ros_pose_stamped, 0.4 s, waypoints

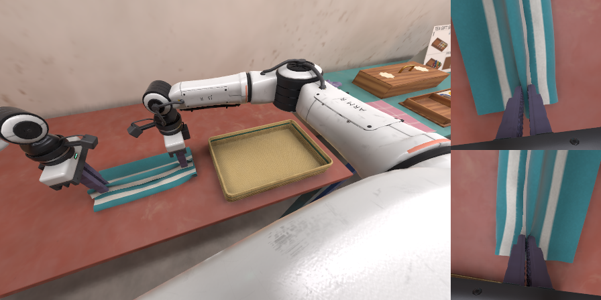R 490 -28 843, 0 0 -100, 100 -7 0, 4. L 505 232 844, 0 0 -100, -100 7 0, 9. Base. Head -25 50. Camera 139 -32 1291, 58 -27 -77, -42 -91 0
right_pose: {position: {x: 0.4896, y: -0.0277, z: 0.8433}, orientation: {x: -0.732, y: -0.681, z: -0.001, w: 0.002}}
right_gripper: {position: 0.0039}
left_pose: {position: {x: 0.5052, y: 0.2321, z: 0.8440}, orientation: {x: -0.682, y: 0.731, z: -0.001, w: 0.001}}
left_gripper: {position: 0.0091}
base: {forward: 0.0000, left: 0.0000, turn_left: 0.000}
head: {pan: -0.436, tilt: 0.874}

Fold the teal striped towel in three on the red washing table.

right_pose: {position: {x: 0.5093, y: -0.0277, z: 0.8841}, orientation: {x: -0.732, y: -0.681, z: 0.004, w: 0.001}}
right_gripper: {position: 0.0000}
left_pose: {position: {x: 0.5260, y: 0.2315, z: 0.8850}, orientation: {x: -0.682, y: 0.731, z: 0.000, w: 0.001}}
left_gripper: {position: 0.0046}
base: {forward: 0.0001, left: 0.0000, turn_left: 0.000}
